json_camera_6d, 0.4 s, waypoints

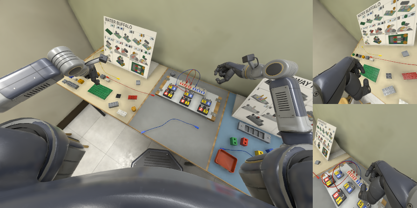R 312 -139 580, -50 39 77, 9 -87 49, 13, tips 17 27 107, 17 67 108, 6 43 75, -10 40 66, -21 39 60. L -307 -125 573, 1 49 87, 39 80 -46, 8, tips 17 -30 107, 18 -63 108, 6 -44 74, -10 -40 66, -21 -39 59. Base. Camera 664, 0 -49 -87
{"right": {"position": [0.312, -0.139, 0.580], "rotation": [-0.861, -0.315, -0.400, 0.089, -0.866, 0.492], "gripper": 0.013, "thumb": [0.017, 0.027, 0.107], "index": [0.017, 0.067, 0.108], "middle": [0.006, 0.043, 0.075], "ring": [-0.010, 0.040, 0.066], "little": [-0.021, 0.039, 0.060]}, "left": {"position": [-0.307, -0.125, 0.573], "rotation": [0.923, -0.338, 0.185, 0.385, 0.803, -0.455], "gripper": 0.008, "thumb": [0.017, -0.030, 0.107], "index": [0.018, -0.063, 0.108], "middle": [0.006, -0.044, 0.074], "ring": [-0.010, -0.040, 0.066], "little": [-0.021, -0.039, 0.059]}, "base": [0.000, 0.000, 0.000]}

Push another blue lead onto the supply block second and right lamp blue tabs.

{"right": {"position": [0.317, -0.134, 0.575], "rotation": [-0.860, -0.317, -0.401, 0.096, -0.870, 0.483], "gripper": 0.013, "thumb": [0.017, 0.027, 0.106], "index": [0.017, 0.067, 0.108], "middle": [0.006, 0.044, 0.074], "ring": [-0.010, 0.040, 0.066], "little": [-0.021, 0.039, 0.060]}, "left": {"position": [-0.302, -0.121, 0.565], "rotation": [0.923, -0.334, 0.192, 0.385, 0.806, -0.449], "gripper": 0.008, "thumb": [0.017, -0.030, 0.107], "index": [0.018, -0.062, 0.108], "middle": [0.005, -0.044, 0.074], "ring": [-0.010, -0.040, 0.066], "little": [-0.021, -0.039, 0.059]}, "base": [-0.080, -0.053, -0.002]}
